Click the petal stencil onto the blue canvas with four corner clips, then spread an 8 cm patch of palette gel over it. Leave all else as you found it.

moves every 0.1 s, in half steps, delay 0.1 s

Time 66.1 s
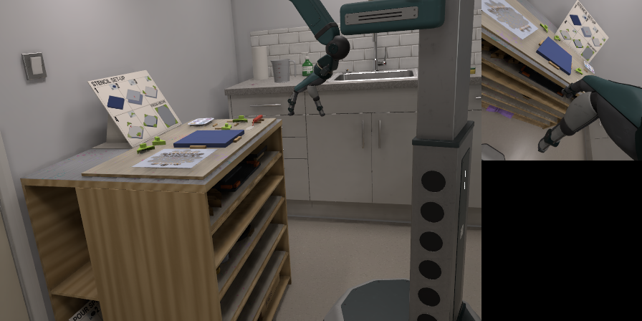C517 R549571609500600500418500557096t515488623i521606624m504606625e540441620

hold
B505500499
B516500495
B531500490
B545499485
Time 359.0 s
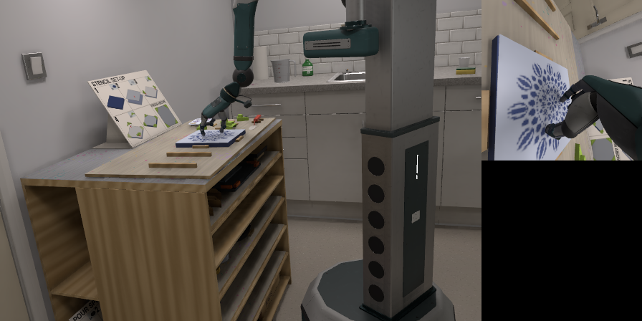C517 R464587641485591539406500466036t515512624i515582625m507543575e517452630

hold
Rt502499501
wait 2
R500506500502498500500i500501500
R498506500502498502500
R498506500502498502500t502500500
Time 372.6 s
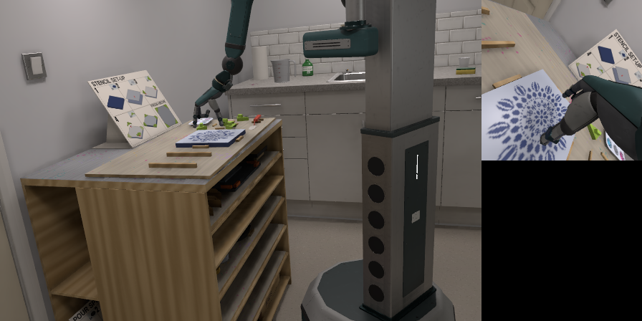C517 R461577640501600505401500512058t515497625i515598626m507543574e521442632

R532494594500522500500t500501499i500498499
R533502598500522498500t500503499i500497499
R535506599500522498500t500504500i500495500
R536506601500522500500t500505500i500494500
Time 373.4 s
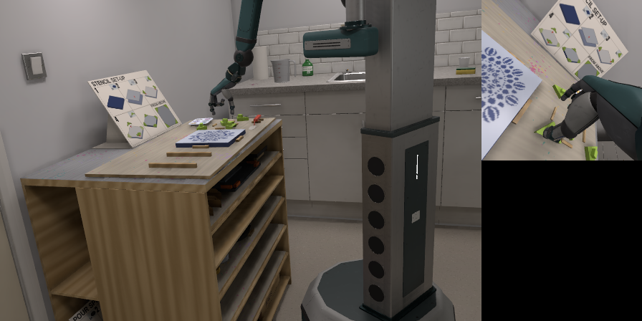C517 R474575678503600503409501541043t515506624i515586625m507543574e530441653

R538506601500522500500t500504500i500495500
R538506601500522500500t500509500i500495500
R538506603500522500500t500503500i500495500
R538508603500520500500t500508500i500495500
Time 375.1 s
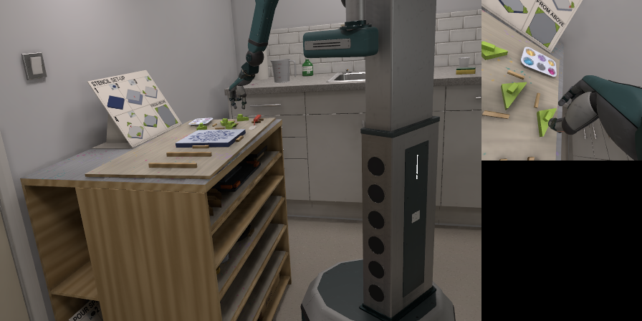C517 R490579722504600501427502568019t515523624i516570625m506543574e541448674

R502542500
R500540500t500504500i500496500
R500524500
R500508500t500504500i500496500
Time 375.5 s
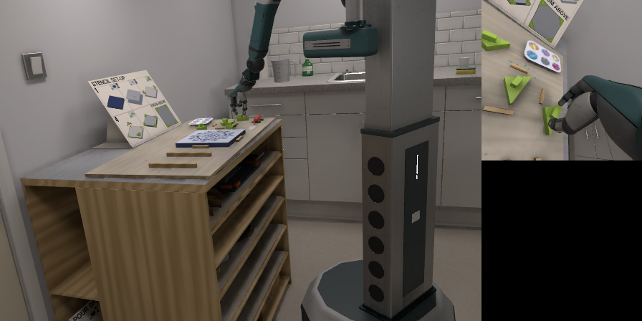C517 R490586721504600501427502568018t515523624i516570625m506543574e540454676

Rt500504500i500496500
Ri500496500
Rt500503500i500495500
Rt500503500i500495500
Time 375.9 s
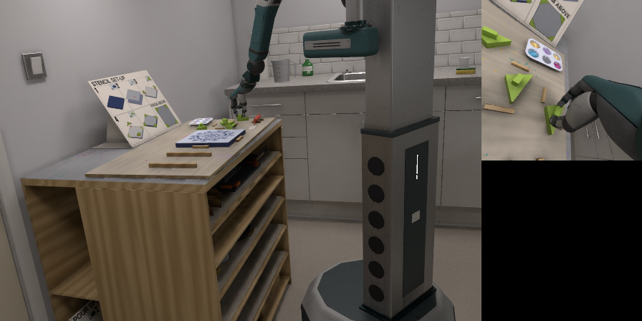C517 R490587721504600501427502568010t515528624i516565625m506543574e540455676

Rt499500500i500499500
Rt500504499i500496498m500501499
Rt501507498i501493497m501500497
hold
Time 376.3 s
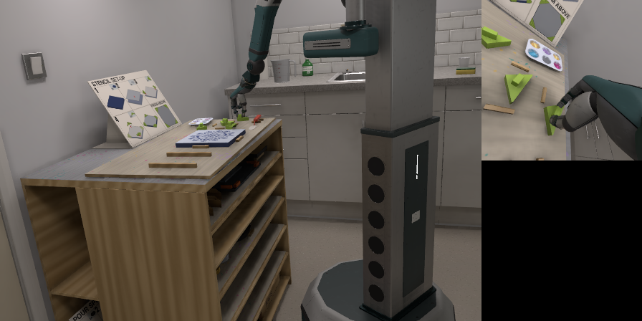C517 R490587721504600501427502568009t515529624i516563626m506543574e540455676

Rt501508498m500500497
Rm500500497
Rm500500497
Rm500500497
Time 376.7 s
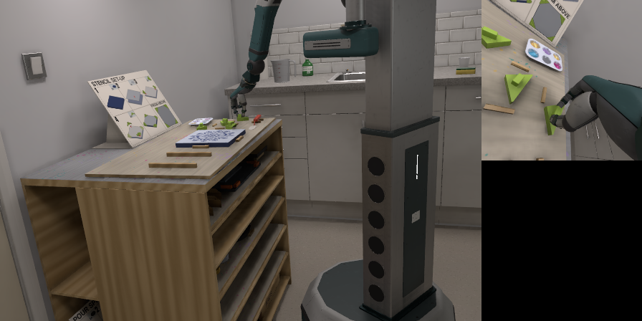C517 R490587721504600501427502568008t515530624i516563625m506544570e540455676

R502496500
R504476499m500500497
R507458497
R522470488500500500500m500500497
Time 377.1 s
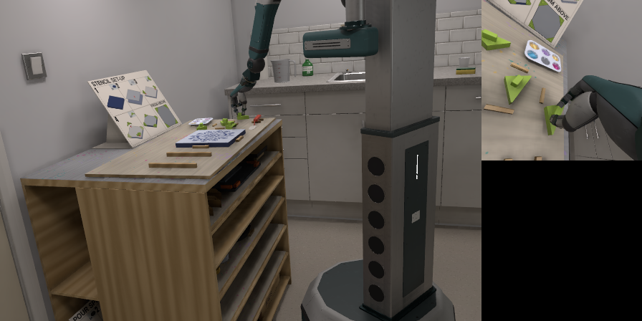C517 R491584721503600501427502568008t515530624i516563625m507544567e540453676

R535500481500502500500
R526526487
R511536496498504502500m500501498
R504526501488526512500
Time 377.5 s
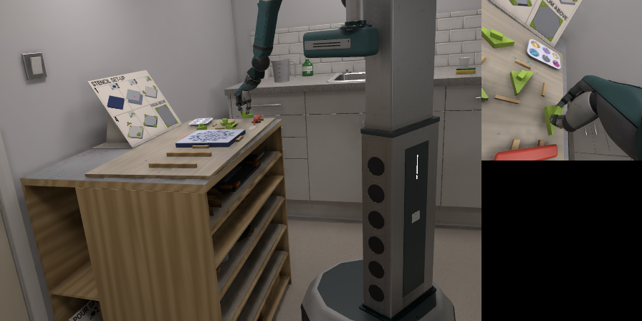C517 R496585718503600501428502569008t515530624i516563625m507544564e542450675

R505510505479552526500
R509502504475564537500
R511502502478564543500
R510504500483560548500
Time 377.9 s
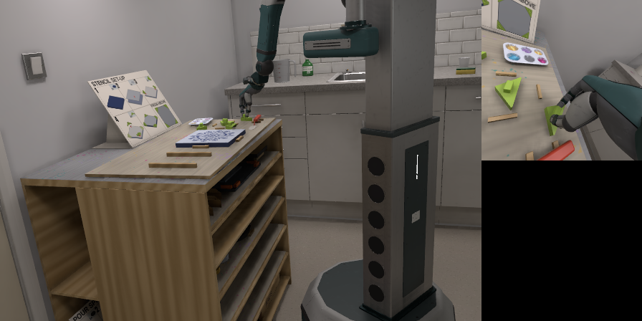C517 R496587719481598489457502590008t515530624i516563625m507545563e542453677

R510506498485558552500
R512508498484556556500
R512508498483550552500t500505499i500495499
R508506499488530535500t500502500i500498500
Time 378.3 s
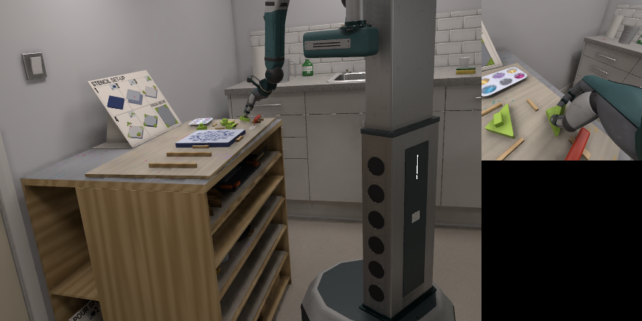C517 R497587719442581494496504600008t515530624i516563625m507545563e542458680

R504506499494512513500t500499500i500501500
Rt501497500i500503500
Rt501495500i500505500
hold
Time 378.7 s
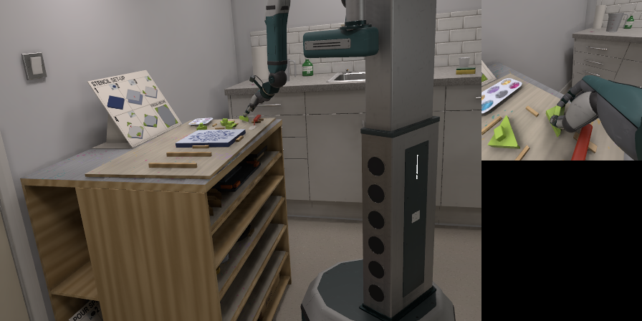C517 R497587719433575497505508600012t515527624i516565625m507545563e542461681

Ri499504500
Rt500498500m500499502
R498498500501496496500i500502500
R494494501508480478500
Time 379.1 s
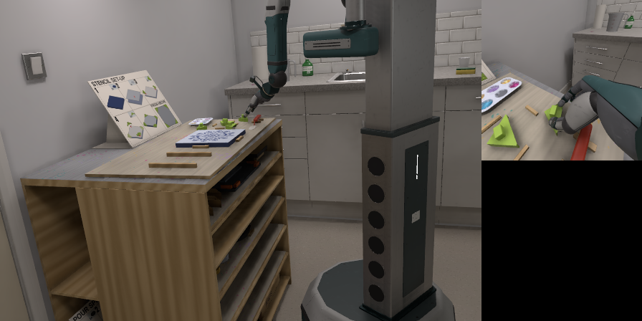C517 R497588719434575497505508600016t515525624i516568625m507544564e542461681

R492488501514460457500m500500501
R490482502517448448500t500499500m500500505
R490480500516444446500i499501500m500500506
R490484500517442450500m500500506
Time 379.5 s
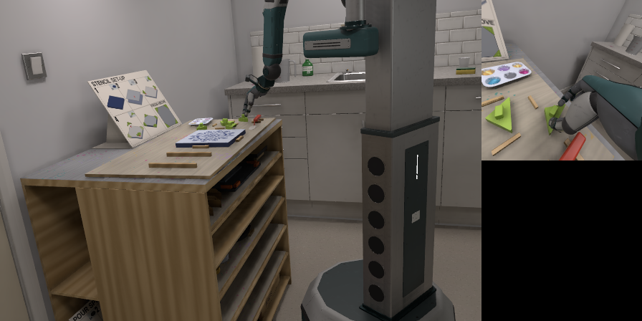C517 R496586719461592490477501597017t515524624i516569625m507543567e543455679

R492486500518440456500m500500505
R491492498523438459500m500500502
R493496495526436465500m500500502
R493500493530436468500m500500502
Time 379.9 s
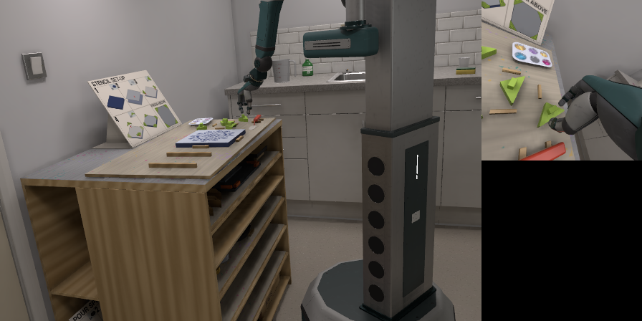C517 R496584719496600496438501578018t515523624i515570625m507543572e542450676

R495500493533438471500
R497500493538438474500
R498502490543440478500
R500504490546442483500
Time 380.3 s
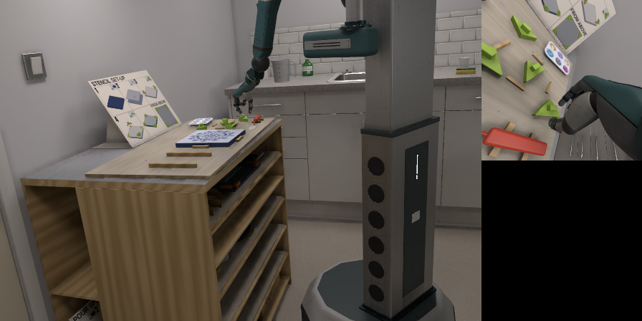C517 R496584718512595528407501538018t515523624i515570625m507543574e540450674

R502504489546450487500
R501502494531468492500
R500502498513486495500
hold
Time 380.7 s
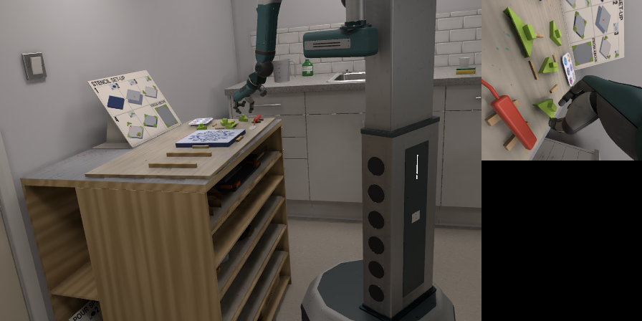C517 R496584718509585551401502514018t515523624i515570625m507543574e538452673

hold
hold
R494514499510492500500t500503500i500497500
R486526501518484499500t500504500
R490524500514486499500
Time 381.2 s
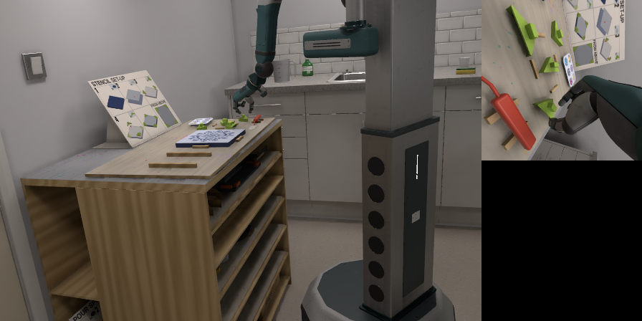C517 R495586718507583556401502510016t515525624i515569625m507543574e537456673

Rt500503500i500497500
R500500498t500503500
R500498500500500500500i500497500
R500500500t500503500i500497500
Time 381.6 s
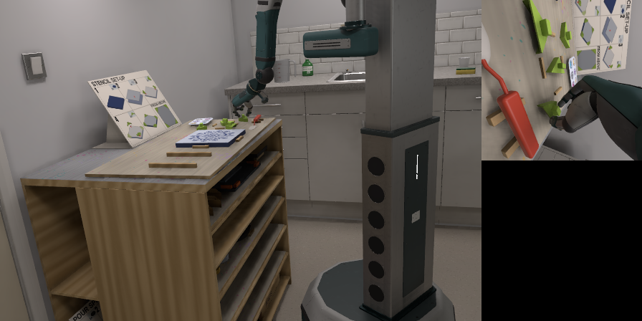C517 R494588718505580560400502506011t515528624i515566625m507543574e536457673

Rt500503500i500497500
Rt500503500i500497500
Rt500498500i500497500
Ri500497500
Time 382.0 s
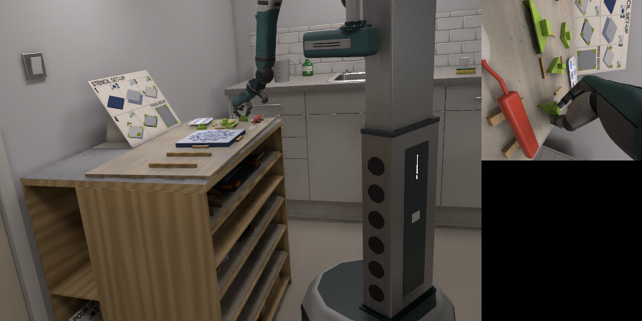C517 R494588718505580560400502506007t515531624i515563625m507543574e536457673

Ri500497500
Rt500503500i500499500
Rt501508499i501496499m500500497
Rt500504500i500496500m499500500
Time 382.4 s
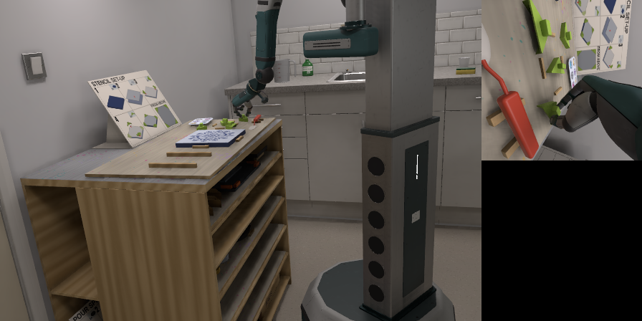C517 R494588718505580560400502506006t515530624i516560625m507543574e536457673

Rt500503501
Rt499500500i500500499m500500501
Rt500505498i500497498m500500498
Rt501506498i501496498m500500497
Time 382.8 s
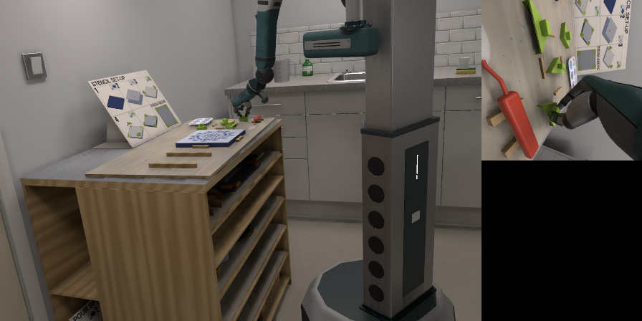C517 R494588718505580560400502506002t515533624i516558625m506543574e536457673

Rt501507498i501494499m500500497
Rt501505499m500500497
Rm500500497
Rt500506498i501494498m500500497
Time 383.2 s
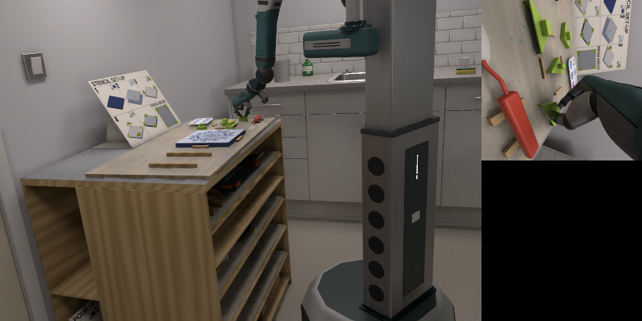C517 R494588718505580560400502506001t516534624i516558625m506543570e536457673

Rt500507498i501494498m500500497
R500496500
R500478500m500500497
R500462502
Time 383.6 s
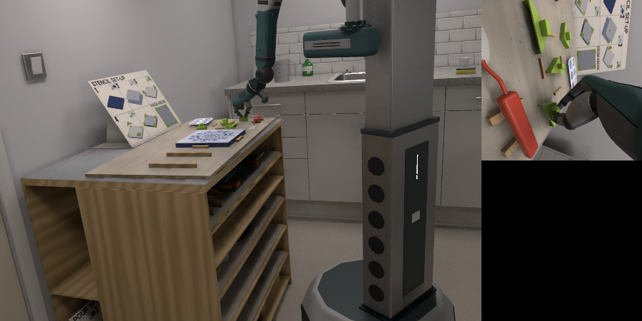C517 R494587718505580560400502506001t515534624i516557625m506544567e536457673

R507476505m500500497
R511502506500502500500
R509524504
R503530504496504501500m500501499
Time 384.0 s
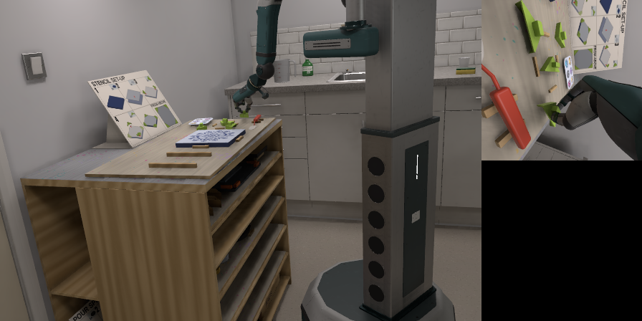C517 R495584719506580560400502507001t515534624i516557625m506544564e537453673

R501520504480516504500
R497504507465532507500
R497496507457540510500
R500496508457544510500
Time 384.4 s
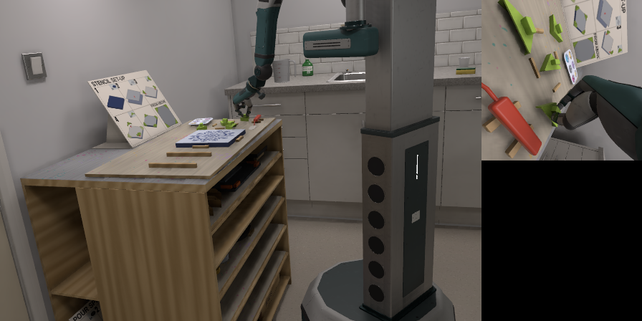C517 R495587719511589544402501522001t515534624i516557625m506545563e538455674

R500498508460548514500
R501498508465550517500
R501498506469550518500
R503500506471550520500
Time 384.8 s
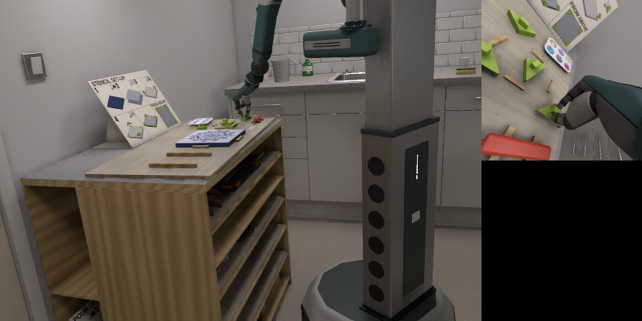C517 R495587720510599514416501554001t514535624i516557625m506545563e540453675

R505500505474550523500t503507498
R505500505476552525500
R505500505479552528500
R507502503481550530500
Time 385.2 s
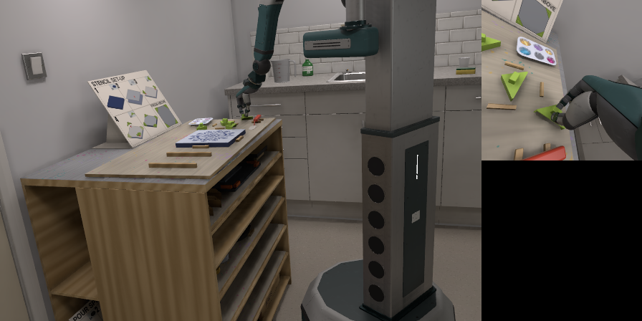C517 R495587720494600494441502581001t516535624i516557625m506545563e541453677

R508502500484550534500
R508502500484548536500
R508504499487546539500
R508504499490544543500
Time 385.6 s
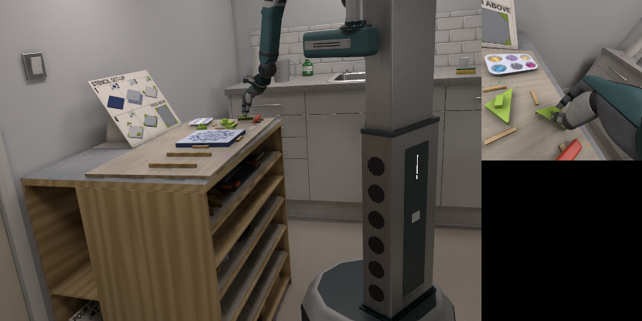C517 R496587720466594489472502596001t517535624i516557625m506545563e542455679

R510506498493540546500
R510506498496536545500t500505499i501495499
R506504497498522531500t500502500i500498500
Rt500499500i500501500
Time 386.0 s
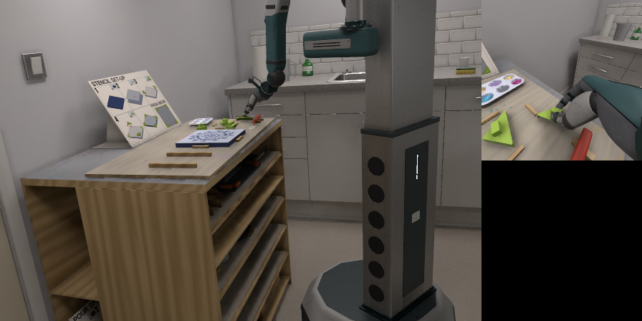C517 R496588720437578498499502600001t517535624i516558625m506545563e542461680

Rt500498500i500502500
hold
hold
hold
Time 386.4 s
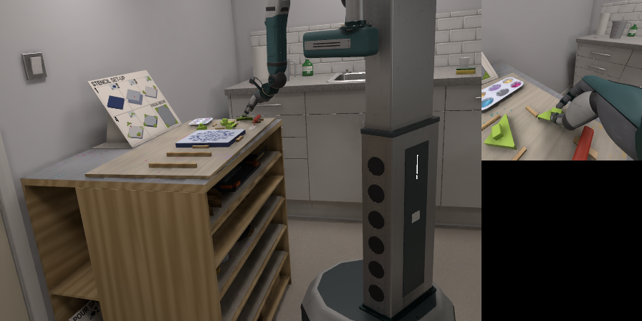C517 R496588720435576499501502600004t516533624i516560625m506545563e542462681

Ri499502500m500500502
Rt499504500i500495500m500499511
Ri500495500
hold
Rt499501500i500497499
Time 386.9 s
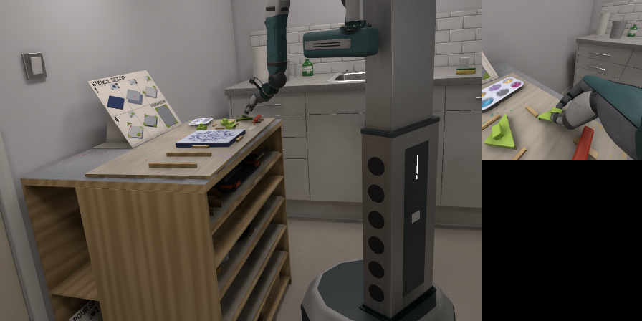C517 R496588720435576499501502600001t516534624i516558626m506543572e542462681

Rt500506498i501494497m500500498
Rt500507498i501492497m500500497
R500496500t500509497i501492497m500500497
R497466496m500500497
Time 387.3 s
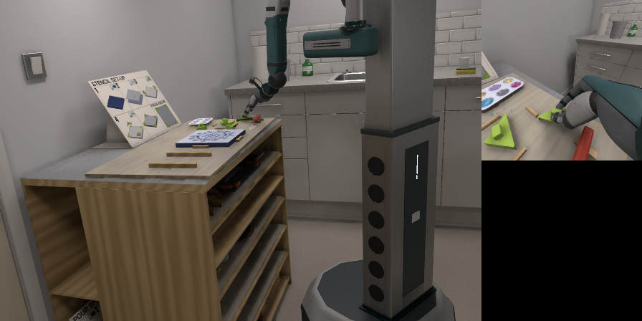C517 R496588720435576499500502600001t516535624i516557625m506544572e542462681

R490438488500498502500m500500497
R469444463500490502500t501507498m500500497
R446470439500484500500
R431490428500480500500m500500497
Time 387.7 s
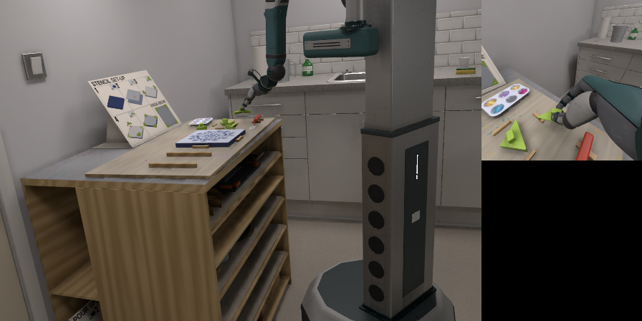C517 R493578716435576497498502600001t515535624i516557625m506544569e542454677

R430496424500478500500
R430498420500478500500
R430498420500480500500t501508498m500500497
R428498420498480502500
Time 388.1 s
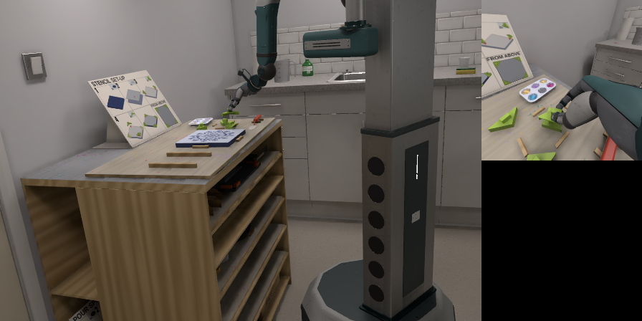C517 R479577701436576488483502599001t516535624i516557625m507544566e534452668

R428498420500480502500
R429498418500480500500i501492498m500501498
R429498418500480500500
R430498420500480500500
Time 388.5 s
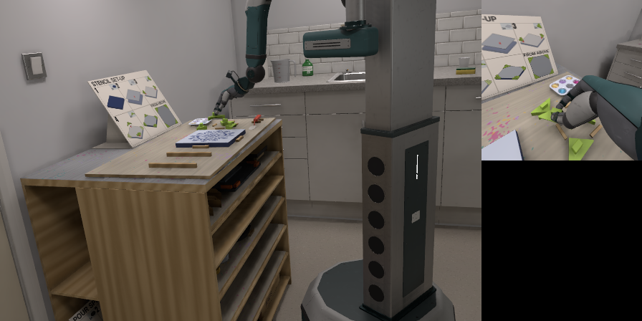C517 R465577684438576478469502595001t516535624i516557625m507544563e527453658

R432502423500482500500
R448516441498486500500
R469528463498492500500
R486524482500496502500
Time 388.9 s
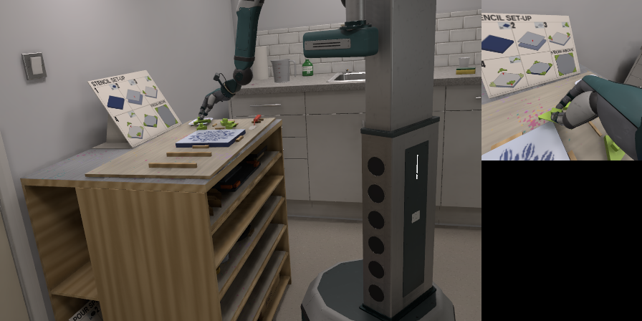C517 R451578669442576471457502590001t516535624i516557626m507545562e521456650

R494512491500498502500
hold
hold
hold
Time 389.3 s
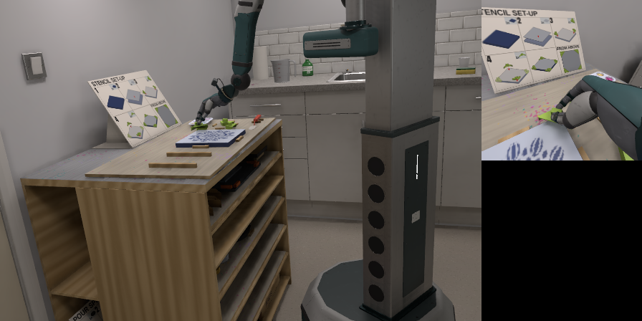C517 R450581666442575469455502589001t516535624i516557626m507545562e520459648

R504512501497504507500
R508522499494508513500
R509520492494506511500
R508510488
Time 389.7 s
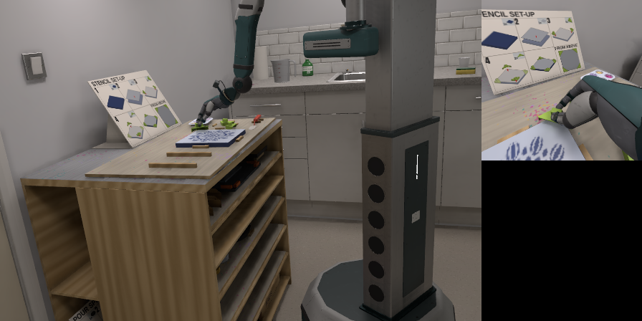C517 R450584666438572470457502590001t516535624i516557626m507545562e519463649

R506512491
R503520495
R500524498
R502526498
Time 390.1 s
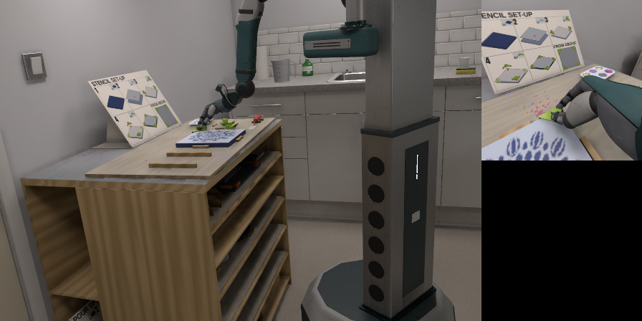C517 R451586665436570469458502591001t516536624i516558626m507545562e518466648

R504526497
R504520497
R502506498
R500494500
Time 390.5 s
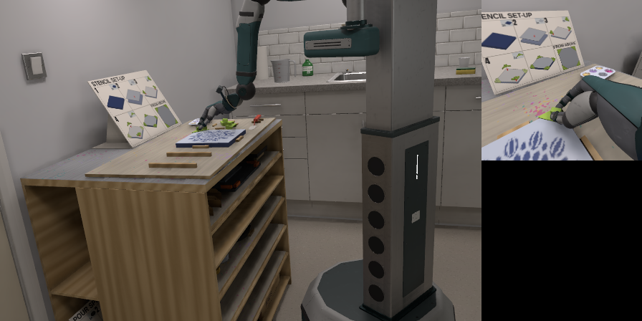C517 R451587665435569470458500591001t518535624i516557626m507545562e518467648

R500488500
R500488500
hold
hold
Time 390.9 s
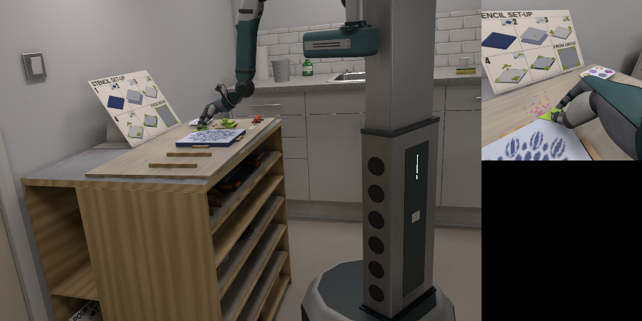C517 R451585665436570469458502591001t516535624i516558626m507545562e519465648

hold
R500502500
R500506500t501505499i501493498
Rt500502499i500498499
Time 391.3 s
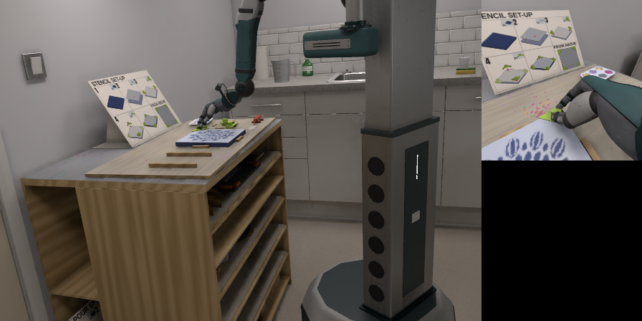C517 R451585665436570469458502591001t516535624i516558626m507545562e519465648

Rt500499500i500501500
R502500500t500497500i500503500
Rt500495500i499505500
Rt500491500i499510499m500499505
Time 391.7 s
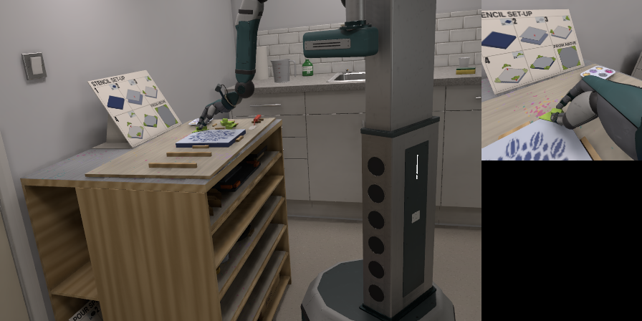C517 R451586665436570469458502591004t516533624i516560626m507545562e519465648

Rt500495500i500507500m500499504
Ri500504500m500499508
R500494502m500500505
R503466506504498497500i500499500
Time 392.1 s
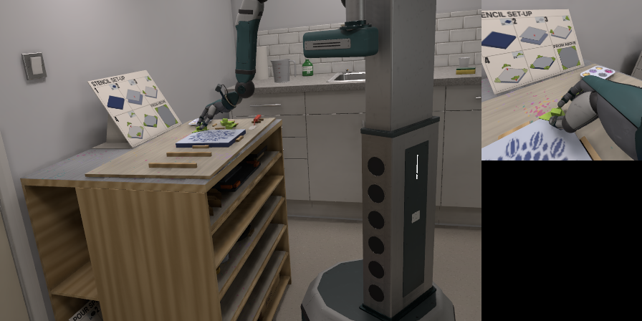C517 R451586665436570469458502591014t515527624i515568626m507544567e519465648

R509438515509496492500t500499500i500500499m500500502
R524446540523488479500m499500502
R537474566536478465500t500498500i500502500
R544494581541470458500m500500502
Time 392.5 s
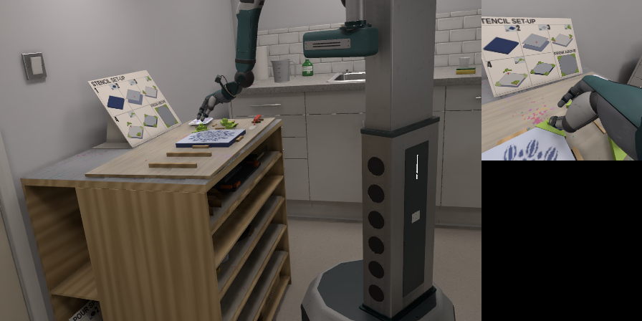C517 R453577669442577472455498589014t515526624i515567625m507544572e522455650

R545500585540466454500t500498500i500502500m500500502
R547502587538464454500
R547502587534462455500t500498500i500502500
R547504585530460456500
